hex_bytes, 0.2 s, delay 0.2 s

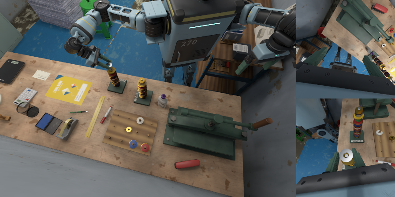R -253 716 568, 71 70 -3, -3 -1 -100, 39. L 415 489 358, 0 100 0, -98 0 -20, 110. Base. Camera 985, -1 91 42, 100 1 0

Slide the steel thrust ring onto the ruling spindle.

79A800865800800800BD7800800800800800800000800800800
